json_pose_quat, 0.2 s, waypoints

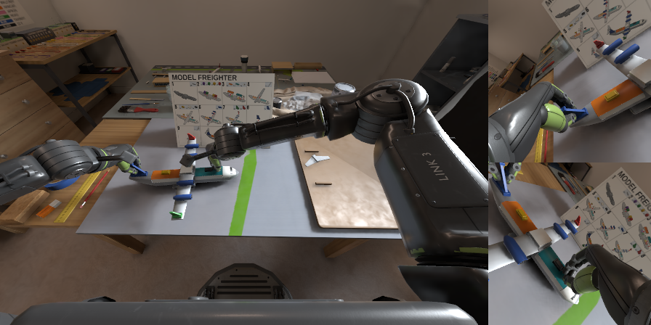R 458 95 84, 0 0 -100, 88 47 0, 0, tips 15 41 123, 23 54 125, 6 55 125, -10 40 64, -21 40 58. L 437 366 103, 9 5 -99, -99 -11 -10, 0, tips 14 -39 123, 22 -53 125, 5 -54 124, -10 -42 57, -22 -42 51. Base. Head 0 49. Camera 95 0 531, 65 0 -76, 0 -100 0
{"right": {"position": [0.458, 0.095, 0.084], "rotation": [0.000, 0.517, 0.856, 0.002], "gripper": 0.000, "thumb": [0.015, 0.041, 0.123], "index": [0.023, 0.054, 0.125], "middle": [0.006, 0.055, 0.125], "ring": [-0.010, 0.040, 0.064], "little": [-0.021, 0.040, 0.058]}, "left": {"position": [0.437, 0.366, 0.103], "rotation": [0.050, -0.745, 0.665, -0.019], "gripper": 0.000, "thumb": [0.014, -0.039, 0.123], "index": [0.022, -0.053, 0.125], "middle": [0.005, -0.054, 0.124], "ring": [-0.010, -0.042, 0.057], "little": [-0.022, -0.042, 0.051]}, "base": [0.000, 0.000, 0.000], "head": [-0.001, 0.860]}

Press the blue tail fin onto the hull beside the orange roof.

{"right": {"position": [0.459, 0.094, 0.082], "rotation": [-0.001, 0.517, 0.856, -0.002], "gripper": 0.003, "thumb": [0.015, 0.039, 0.124], "index": [0.023, 0.056, 0.125], "middle": [0.006, 0.056, 0.125]}, "left": {"position": [0.437, 0.367, 0.103], "rotation": [0.045, -0.746, 0.665, -0.014], "gripper": 0.001, "thumb": [0.021, -0.076, 0.102], "index": [0.019, -0.034, 0.116], "middle": [0.005, -0.036, 0.114], "ring": [-0.011, -0.042, 0.056], "little": [-0.021, -0.042, 0.051]}}
